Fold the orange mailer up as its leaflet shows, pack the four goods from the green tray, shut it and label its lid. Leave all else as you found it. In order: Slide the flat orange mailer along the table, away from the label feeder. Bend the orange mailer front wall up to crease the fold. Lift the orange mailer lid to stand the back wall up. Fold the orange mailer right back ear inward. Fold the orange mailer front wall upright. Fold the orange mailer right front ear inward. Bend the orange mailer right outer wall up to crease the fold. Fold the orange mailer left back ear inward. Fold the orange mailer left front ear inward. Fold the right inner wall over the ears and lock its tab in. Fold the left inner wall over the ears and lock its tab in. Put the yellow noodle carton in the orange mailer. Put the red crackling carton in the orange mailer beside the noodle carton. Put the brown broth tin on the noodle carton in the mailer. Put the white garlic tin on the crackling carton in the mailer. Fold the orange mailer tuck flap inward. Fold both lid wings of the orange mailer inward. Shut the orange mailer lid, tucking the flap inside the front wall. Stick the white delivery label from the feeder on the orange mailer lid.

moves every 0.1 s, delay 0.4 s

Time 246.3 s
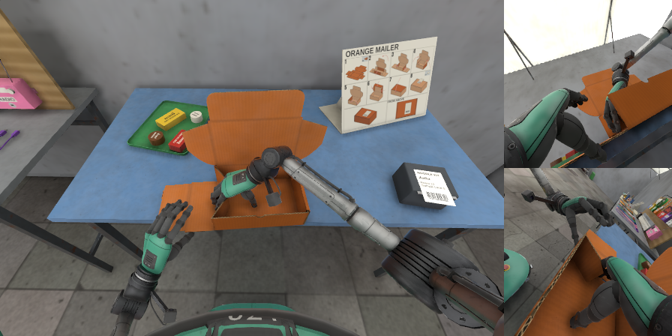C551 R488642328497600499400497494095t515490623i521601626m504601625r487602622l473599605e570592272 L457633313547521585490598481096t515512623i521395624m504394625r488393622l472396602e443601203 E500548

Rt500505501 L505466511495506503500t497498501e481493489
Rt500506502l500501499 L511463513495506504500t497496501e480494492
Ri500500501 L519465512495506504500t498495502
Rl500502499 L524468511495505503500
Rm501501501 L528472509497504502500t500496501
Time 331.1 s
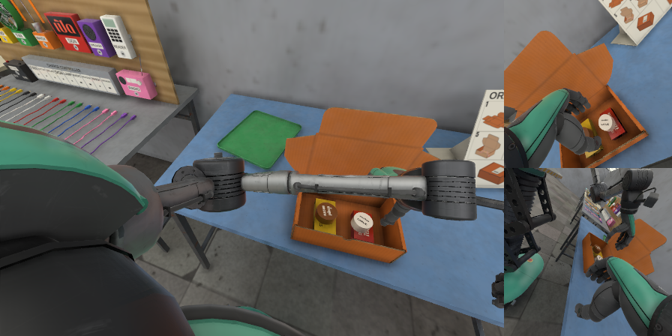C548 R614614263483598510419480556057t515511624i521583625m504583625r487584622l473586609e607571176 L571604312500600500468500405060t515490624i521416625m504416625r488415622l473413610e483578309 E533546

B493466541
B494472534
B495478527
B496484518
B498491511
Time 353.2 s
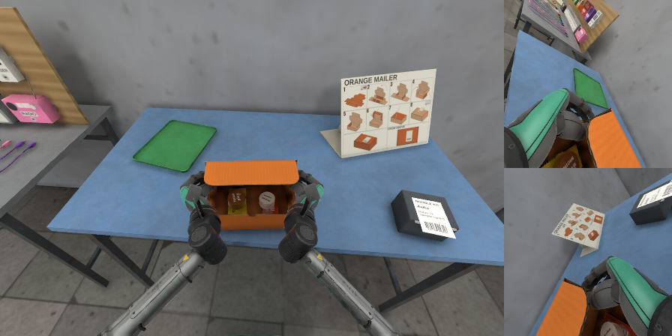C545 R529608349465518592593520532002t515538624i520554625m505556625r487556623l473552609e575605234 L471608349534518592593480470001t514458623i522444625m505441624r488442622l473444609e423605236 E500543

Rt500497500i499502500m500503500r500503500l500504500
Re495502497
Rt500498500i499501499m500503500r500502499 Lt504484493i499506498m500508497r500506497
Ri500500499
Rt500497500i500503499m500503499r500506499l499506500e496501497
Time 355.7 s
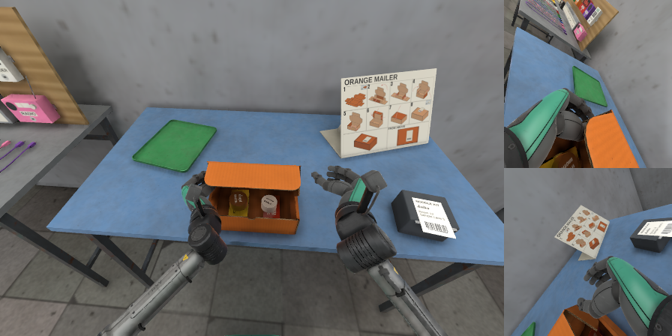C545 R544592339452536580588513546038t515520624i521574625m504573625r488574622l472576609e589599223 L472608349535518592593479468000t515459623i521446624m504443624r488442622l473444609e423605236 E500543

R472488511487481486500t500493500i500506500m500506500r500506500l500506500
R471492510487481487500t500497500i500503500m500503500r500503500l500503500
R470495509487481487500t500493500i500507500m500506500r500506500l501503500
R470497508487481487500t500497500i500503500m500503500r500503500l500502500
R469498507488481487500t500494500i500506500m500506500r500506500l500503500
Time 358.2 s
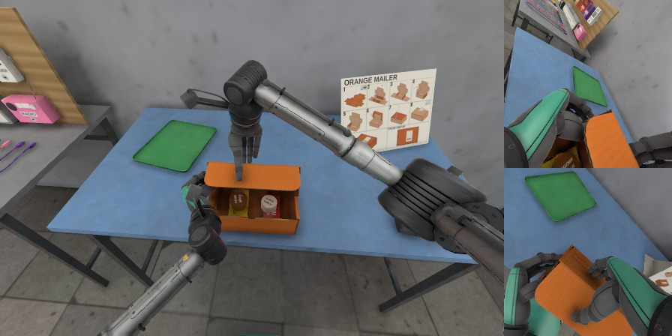C545 R493595343499592461496539592080t515500624i521595625m504594625r488594622l472594608e564564297 L472608349536518592593479468000t515459623i521446624m504443624r488442622l473444609e423605236 E500543

Rt500505500i500498500m500498500r500499500l500498501 Lt504481492l500501500
R500500501t500506500i500497500m500498500l500501500
Rt500499500i500499500m500499500r500502500l500502500
R500501501t500496500i500499500
hold
hold
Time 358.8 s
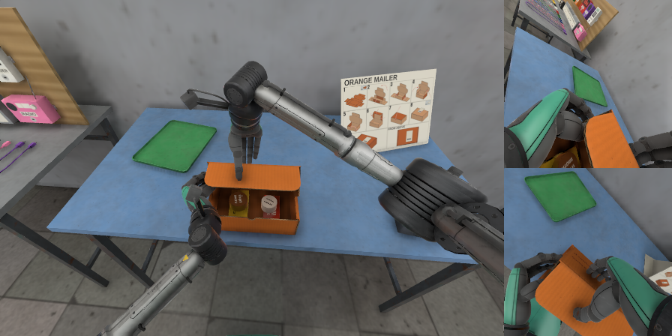C545 R493595343499592461496539592070t515506625i521591625m504591625r488589622l472591609e564564297 L472608349536518592593479468000t515459623i520445624m504443624r488442622l473444609e423605236 E500543

hold
Rl500499500 Lt503483493i500501500r500503499
Rt500501500 Lt503485494i501500500
Rl500501500 Lt502489496m500504498r500502499l500501500
Rl500501500 Lt501496499i500501500m500501500r500501500
Lt500501500i499500500m500499500r500499500l500499500
Ri500501500 Lt500501500i499499500m500498500l500498500e503502498
Lt500501500i500498500m500497500r500498500
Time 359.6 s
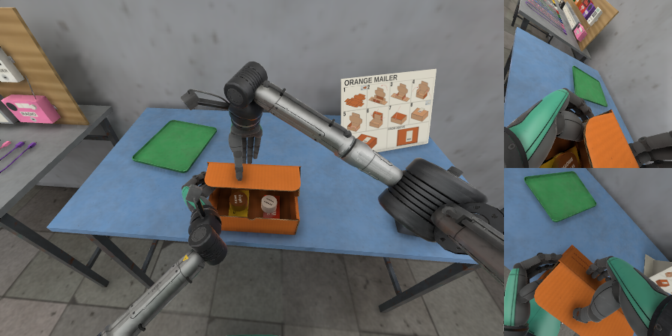C545 R493596344499592461496539592072t515503625i521590625m504590625r488591622l472592608e564564297 L472608349536518592593479468001t515459623i521445624m504443624r488442622l473444609e423605236 E500543

Lt500501500i500497500r500497500l500497500e505503496
Lt500501499i500499500m500499500
Lm500501500
Ri500499500 Lt500502500i500499500m500501500r500499500l499498500
Lt500502500i500498500m500499500r500498500l499498500
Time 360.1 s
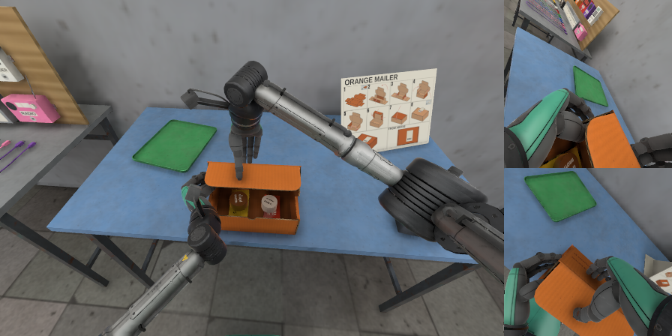C545 R493595343499592461496539592072t515503625i521591625m504590625r488591622l472593608e565564297 L472609349536519592593479468005t515462624i520444624m504441624r488440622l473442609e424605235 E500543

Rt500500499 Ll499498500e506501495
R500500500 L500500499
L500500497t500503500i500498500m500499500l500499500
L499499487t500504501i500497501m500498501l500496500e503501485
Rt500500501 L498497477t500505501m500498501e504501473
L497497470i500497501m500498501e500499468
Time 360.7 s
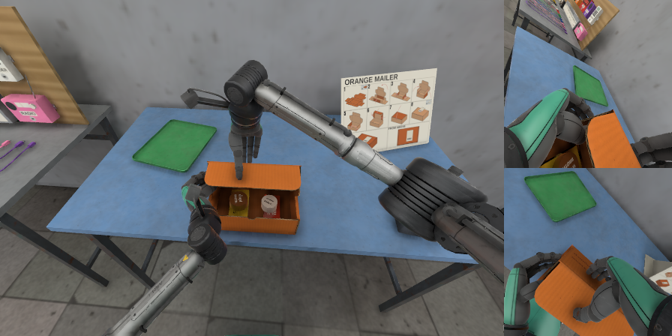C545 R493595343499592461496539592072t515503624i521590625m504590625r488591622l472592608e565564296 L472609349536519591592479468009t515464623i520441624m504440624r488437622l473438609e426606233 E500543

L495497470t500503500i501497500m500497500r500498500l500497500e493496473
L489497475t500502500m500498500
L481496481t500503500i500497500m500497500r500498500
L470495488t500504500i500497500m500497500r500497500l500497500e484490476
L464495494500501501500i500497500m500497500e489490475
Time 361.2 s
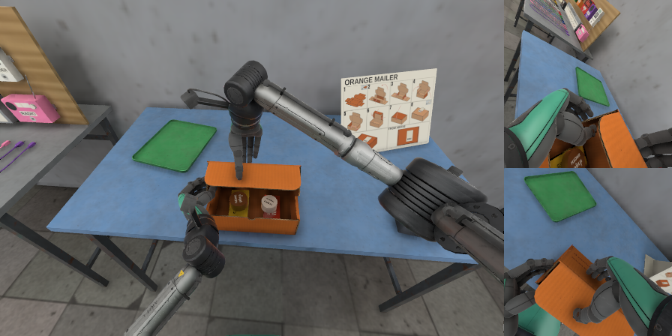C545 R493595344499592461496539592072t515503624i521590625m504590625r488591622l472592608e564564297 L471608339536519591592479468017t515469624i520437625m504437625r488436622l473434609e425605221 E500543

L473496503498505511500t500504500i500496500m500496500r500496500l499496500e484491489
Ri500499501 L487498510495511521500
L495499516493515527500t500504500i500496500m500496500r500496500l500496500
L497501517492516527500l500497500
Ri500501500r500498500l500498501 L498501517492518526500t500505500i500496500m500496500r500496500l500495500e464483530
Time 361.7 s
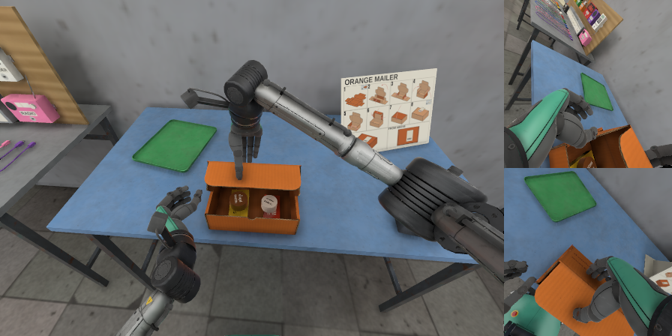C545 R493595343499592461496539592072t515503625i521590625m504590625r488591622l472592608e564564297 L458606332536520591592480467026t515474624i521433625m504433625r488432622l473430609e417600211 E500543

Rt500505500i500499500m500499500r500495500l500495501 L500501516492519525500t500503500l500497500e462479533
Rt500506500m500498500 L500501517491520524500t500505500i500495500m500495500r500495500l500495500e463475535
L501501518491521523500t501503500i500498500m500497500r500497500l500498500e467472536
Rt500504500i500497500m500498500r500498500l500499500 L501501519491523522500t501506500i500495500m500495500r500495500l500495500
Rm500498500r500498500l500499500 L502502519491524521500t500503500i500498500m500498500r500498500l500498500
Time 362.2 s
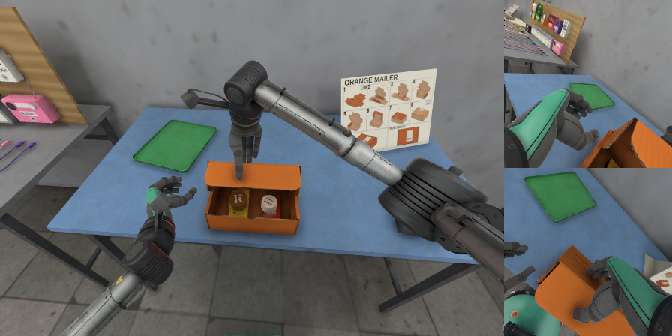C545 R493595344499592461496539592073t515503625i521590626m504590625r488591622l473592608e565564297 L456607339544545578583512446035t515478624i521428625m504428625r487428622l473425609e404596221 E500543

Rt500501500i500498500r500498500 L502503520491524520500t500506500i500494500m500494500r500494500l500494500
Ri500499500l500499500 L503504520491525519500t500502500i500498500m500498500r500498500l500498500
Rt500499500 L503505520492526518500t500507500i500493500m500493500r500493500l500494500
L504505521493528516500t500502500i500498500m500498500r500498500l500499500
L505506521494529515500t500507500i500493500m500493500r500493500l500494499
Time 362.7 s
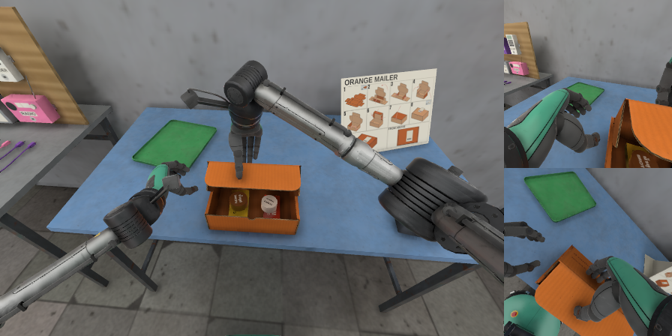C545 R493595344499592461496539592067t515507625i521590626m504589625r488585622l473587609e565564297 L458609348545575549544529415048t515485624i521422625m504422625r487422622l473419609e387579243 E500543

Rm500499500 L506507522495529514500t500502500i500498500m500499500r500499500l500499500
Rt500499500 L507508521497530513500t500507500i500493500m500494500r500493500l500494499
Ri500500499 L508509521499530511500t500502500i500499500m500499500r500499500l500499500
L509510520501531510500t500507500i500494500m500493500r500493500l500494498
L511512519504531510500t500502500i500499500m500498500r500498500l500499500
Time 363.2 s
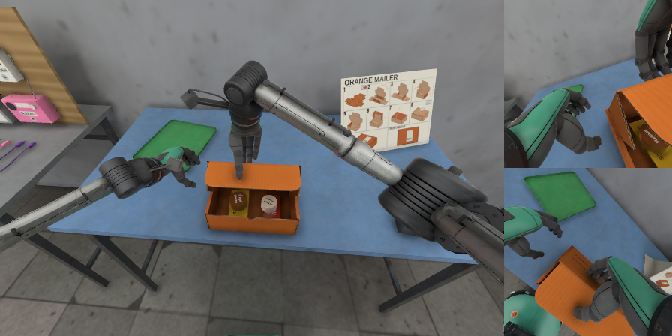C545 R493595344499592461496539592068t515506624i521590626m504589625r488584622l473586609e565564297 L459612357537590522497525403059t515490624i521416625m504416625r487416622l473414609e385569257 E500543

L513513518507531509500t500507500i500493500m500493500r500493500l500494498
Ri500500501 L515514516510531508500t500501500i500498500m500498500r500499500l500499500
L516515515513530507500t500506500i500493500m500493500r500494500l500495498
L518516514515529506500t500502500i500498500m500498500r500498500l500498499
L520518511518527505500t500507500i500493500m500493500r500493500l499494497
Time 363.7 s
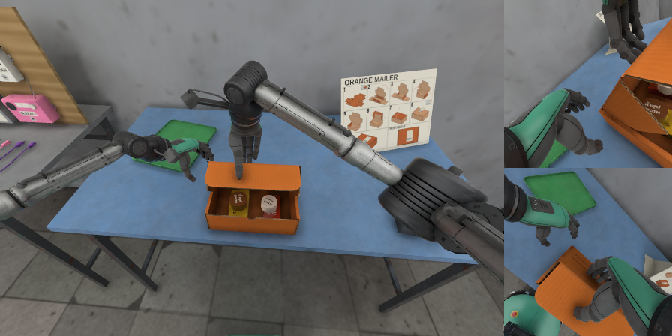C545 R493595344499592461496539592069t515506624i521590625m504589625r488584622l473586609e565564296 L463618367523597506441519422073t515497624i521410626m504409625r487408622l473407608e396566276 E500543

L521516509518523504500t500510499i500491499m500490500r500491500l499492496
L514511505513515502500
Lr500494499
hold
hold
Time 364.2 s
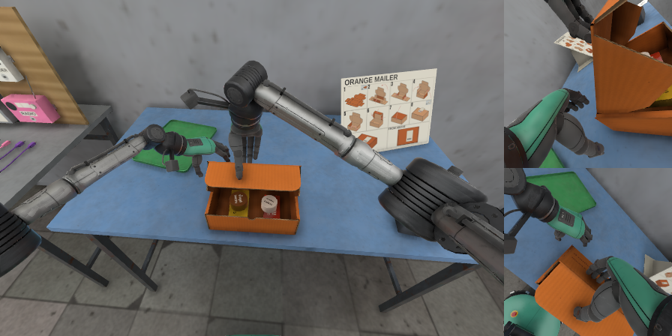C545 R493595344499592461496539592069t515505624i521590626m504589625r488584622l473586609e564564296 L472626375519596520410525465089t515505624i521401626m504402625r487401622l472401605e411572283 E500543

hold
R502505493507503499500 L503502497500501500500
R504509486513506499500r500502500l500502500 L506505493500503501500
R505513481517507500500t500499500i500499500m500501500r500504500l500504500 L508506491500504501500
R504514481517506500500t499500500m500499500l500504500 L508506491501505500500
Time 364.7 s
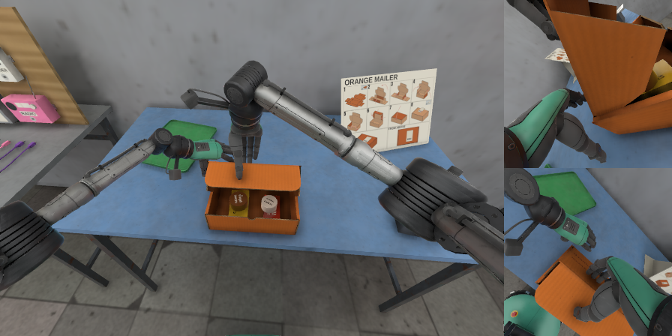C545 R493595344499592461496539592069t515505624i521590626m504589625r488584622l473586609e565564297 L474628376520595526407526475096t515512623i521395624m503394625r487393621l472395602e413573284 E500543

R502515483518504500500t500504500r500499500l500498500 L508506491501505500500
R500515487519502499500t500508500i500498500m500497500 L507506492500504500500
R500514490519501499500 L504504495
R500513493519500499500t500507500i500497500m500497500r500498500l499501499 L502502498500501500500i500499500
R500511496519500499500t500506500i500496500m500496500r500497500l499501498e508505494
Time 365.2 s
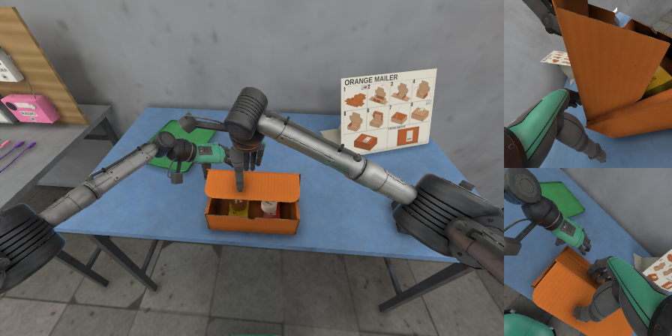C545 R494600338498599484505516599070t515505624i521590626m504590625r488588622l473590609e573571291 L477631373521594525405526481096t515512623i521395624m503394625r487393621l472395602e414575283 E500543

R500510497519501499500t501506500i500496500m500496500e506504495 Li502500500
R500510498519501499500t501506500i500496500m500496500r500497500l499500498e504505496
R500510499519500499500t501506500i500496500m500496500r500497500l499499499e503506495 Li503500500
R500510500519500499500t501506500i500496500m500496500r500496500l500498500e501507495
R500510500519501499500t501506500m500496500l500497500e500507495 Li504499500
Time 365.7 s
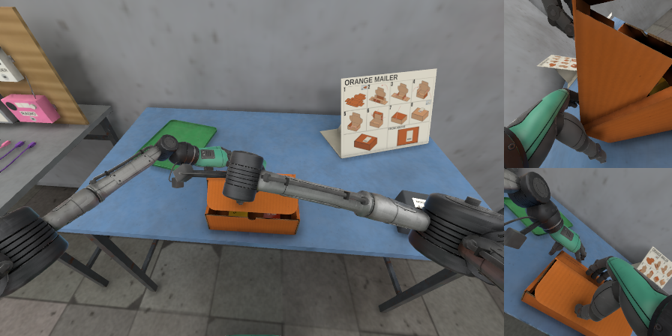C545 R494606335499599514506486599062t515511624i521588626m504587625r488584622l473584611e577574288 L479632372522594525405526483096t515512623i519394624m503394625r487393621l472395602e414575283 E500543

R500513498518501499500t501506500i500497500m500496500r500496500l500497500e498508495
R500513497515500499500i500497500m500496500r500496500l500496500
R500513496507500500500t501505500i500497500r500499500
R500513495497500500500t501505499r500499500
R500512496488500501500t501507499i500497500m500496500l500497500 Li504500500
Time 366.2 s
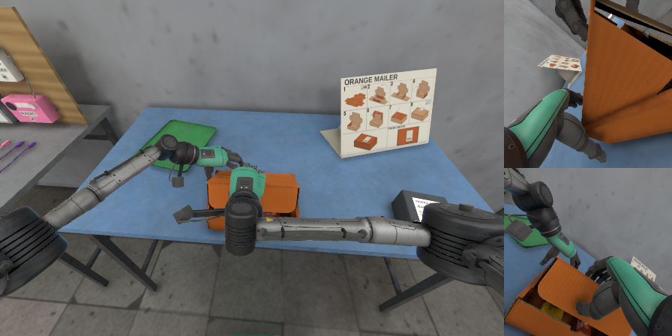C545 R494610335501588548506452588051t515516624i521582626m504582625r488580622l473581609e577577285 L479631372522594525405526483096t515512623i520395624m503394625r487393621l472395602e414575283 E500543

R500510497485500501500
R500506499489500501500i500497499
R500504499i500496499m500495499r500499499l500498500
R500502500498500500500t500504500i500497500m500496500
Ri500498500r500499500
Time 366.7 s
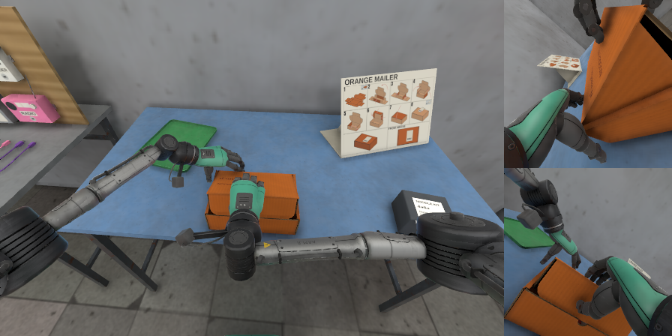C545 R494616333501588548506452588045t515519624i521579626m504579625r488578622l473577609e578580284 L479631372522594525405526483096t515512623i521394624m503394625r487393621l472395602e414575283 E500543

R500501500 L500502498
R500501499497500500500t500503499l500501500
R500501498493500500500t500499499i500500501m500498499l500502500 Li502498499
R500501497489501500500t500493500i500503500m500501499r500504500l500506500
R500501496488501500500t500491500i500504500m500502499l500506500e499496503
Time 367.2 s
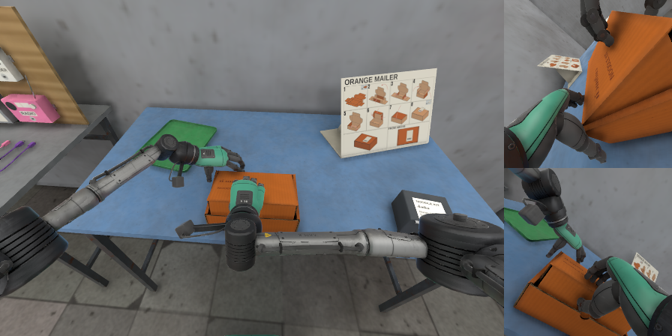C545 R494617332501591542506459591041t515522624i521576625m504578625r488577621l473575609e578580284 L479631372522594525405526483096t515512623i522395624m503394625r487393621l472395602e414575283 E500543

R500500496488501500500t500492501i500504500m500503501r500505500l500505500
R501500496488500500500t500494501i500506500m500504501r500504500l500506500 Li501497499
R501502495489500500500t500495500i500505500m500503500r500504500
R501504494491501500500t500495500i500505500m500504500r500505500l500504501 Li500497499
R500508491494501500500t500496500m500503500r500504500l500504500
